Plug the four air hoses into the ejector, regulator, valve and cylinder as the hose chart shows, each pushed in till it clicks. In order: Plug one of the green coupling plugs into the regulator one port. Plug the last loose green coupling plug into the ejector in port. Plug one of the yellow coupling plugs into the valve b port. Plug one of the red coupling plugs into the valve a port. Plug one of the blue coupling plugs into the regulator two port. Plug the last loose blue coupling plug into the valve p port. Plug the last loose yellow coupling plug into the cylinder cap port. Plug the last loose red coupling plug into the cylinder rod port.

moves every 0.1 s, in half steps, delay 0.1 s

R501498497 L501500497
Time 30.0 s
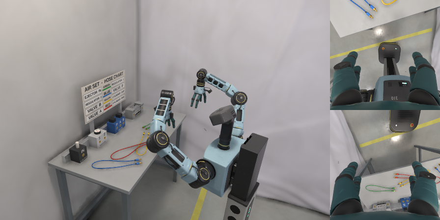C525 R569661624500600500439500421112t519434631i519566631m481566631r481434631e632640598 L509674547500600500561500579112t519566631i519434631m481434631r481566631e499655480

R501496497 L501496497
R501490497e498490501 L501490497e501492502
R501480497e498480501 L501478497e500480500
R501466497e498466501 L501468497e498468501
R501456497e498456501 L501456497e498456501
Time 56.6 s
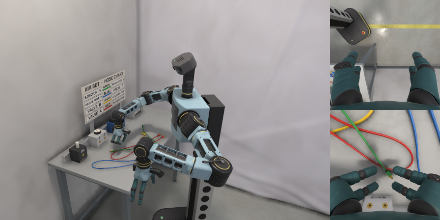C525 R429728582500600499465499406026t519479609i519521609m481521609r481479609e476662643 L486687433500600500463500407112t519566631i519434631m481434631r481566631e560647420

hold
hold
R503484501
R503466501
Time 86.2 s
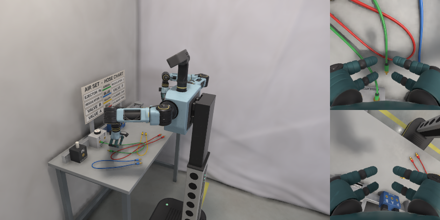C525 R507687689500600500514500401026t519479609i519522609m481521609r481479609e584636684 L424734581500600500475500403026t519521610i519479609m481479609r481521609e436640516

L473538501498496494500
L469546502499494492500
L475550502500494494500
L483548500500496494500
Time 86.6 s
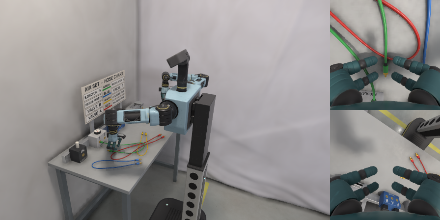C525 R507687689500600500514500401026t519479609i519522609m481521609r481479609e584636684 L419741581505600499478500402026t519521610i519479609m481479609r481521609e437646520

L493532498498498494500
L497516499498500494500
L501506502500500494500
L503504501500500494500
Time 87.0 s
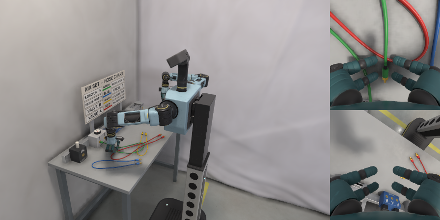C525 R507687689500600500514500401026t519479609i519522609m481521609r481479609e584636684 L418746582509600498479500402026t519521610i519479609m481479609r481521609e438650522

L502510499500500494500
L501518497498500494500
L501518497
hold
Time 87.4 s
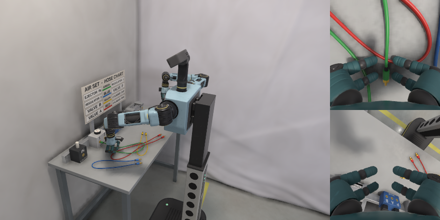C525 R507687689500600500514500401026t519479609i519522609m481521609r481479609e584636684 L419748582512599498479500402026t519521610i519479609m481479609r481521609e438652523

hold
hold
L501504497
hold
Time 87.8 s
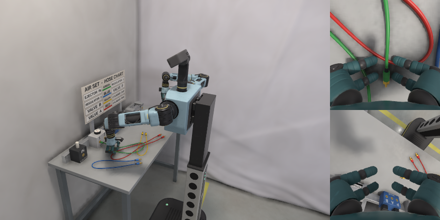C525 R507687689500600500514500401026t519479609i519522609m481521609r481479609e584636684 L419748582512599498479500402026t519521610i519479609m481479608r481521608e439652524

Lt500498499i500501500m500500501r500500501
Lt500494500i500505500m500504501r500496501
L501506497
L501506497499500498500t500495500i500505500m500504501r500496501
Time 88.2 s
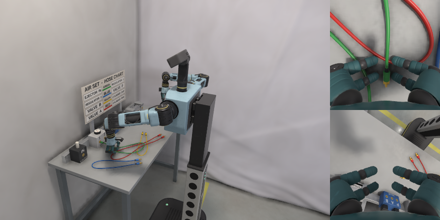C525 R507687689500600500514500401026t519479609i519522609m481521609r481479609e584636684 L419748582512599498479500402019t519517609i519482609m481482608r481518608e439652524

Lt500495500i500505500m500504501r500496501
Lt500495500i500505500m500504501r500496501
Lt500495500i500505500m500504501r500496501
Lt500495500i500505500m500504502r500496502
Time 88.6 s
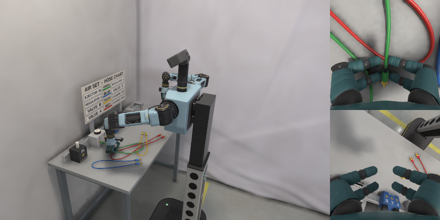C525 R507687689500600500514500401026t519479609i519522609m481521609r481479609e584636684 L419748582512599498479500402009t519512610i519486609m481486608r481514608e439653525

Lt500494499i500505499m500498501r500502501
Lt500494499i500506499m500498501r500502501
Lt500494499i500506499
Lt500496496i500506495m500506497r500494497
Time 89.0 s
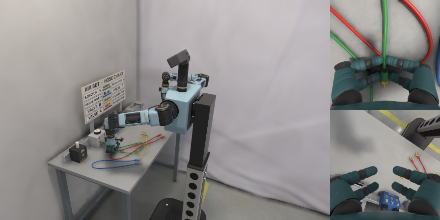C525 R507687689500600500514500401026t519479609i519522609m481521609r481479609e584636684 L419748582512599498479500402003t519508610i519489610m481486608r481514608e439653525

Lt500490491i500515487m500515490r500485490
Lt500486485i500522478m500522481r500478481
L501506496t500486485i500522478r500479481
Lt500486486m500520482r500480482
